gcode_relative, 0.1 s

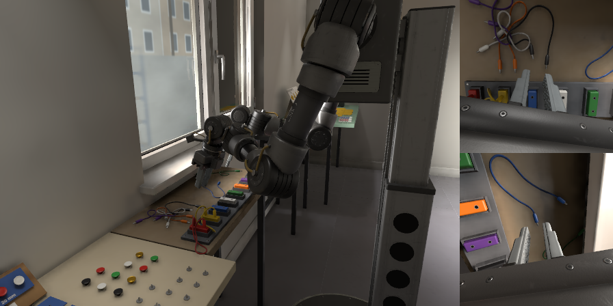R 525 -118 844, 33 9 -94, 94 8 34, 22. L 501 127 846, 33 3 -94, -22 -97 -10, 22. Base. Camera 19 1018 1235, 37 -89 -27, -92 -38 -2

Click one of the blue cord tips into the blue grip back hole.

T1 G91 G1 X2.3 Y-0.3 Z-5.1 A-0.9 B1.6 C0.5 S22.1
